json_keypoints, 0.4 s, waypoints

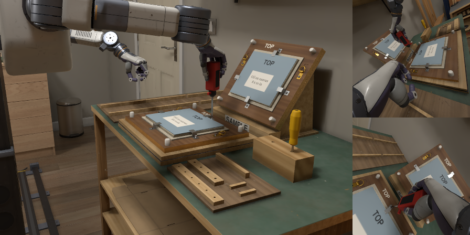R 657 4 216, 4 -10 -99, 90 43 0, 35, tips 14 21 124, 21 71 125, 4 72 125, -13 72 121, -27 68 110. L 470 270 161, 9 -24 -97, -63 74 -24, 5, tips 17 -33 106, 18 -61 108, 6 -43 74, -9 -40 65, -22 -39 59. Base. Camera -81 -1177 493, 43 85 -30, 89 -45 0
{"right": {"points": [652.0, 15.8, 335.7, 632.1, -7.5, 216.4, 682.2, 16.2, 216.3], "thumb": [13.9, 21.2, 124.5], "index": [20.9, 71.3, 125.0], "middle": [3.7, 72.0, 124.9], "ring": [-13.0, 71.9, 121.4], "little": [-27.4, 68.3, 109.6]}, "left": {"points": [458.4, 298.1, 277.1, 461.9, 278.9, 158.0, 477.4, 260.8, 163.9], "thumb": [17.1, -32.6, 106.3], "index": [17.9, -61.3, 108.1], "middle": [6.1, -43.2, 73.7], "ring": [-9.5, -40.2, 65.4], "little": [-21.7, -39.3, 59.2]}, "base": [0.0, 0.0, 0.000]}

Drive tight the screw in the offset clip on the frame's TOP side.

{"right": {"points": [651.7, 15.3, 330.6, 638.6, -4.9, 211.3, 675.1, 12.3, 211.2], "thumb": [17.1, 68.2, 103.4], "index": [20.3, 46.2, 116.8], "middle": [3.9, 58.2, 120.0], "ring": [-12.1, 61.1, 118.6], "little": [-27.3, 68.2, 109.6]}, "left": {"points": [458.0, 298.0, 277.3, 461.5, 278.9, 158.2, 477.1, 260.7, 164.1], "thumb": [17.1, -32.6, 105.5], "index": [17.9, -60.6, 108.1], "middle": [6.1, -43.3, 73.4], "ring": [-9.5, -40.2, 65.5], "little": [-21.6, -39.3, 59.3]}, "base": [0.0, -0.2, 0.000]}
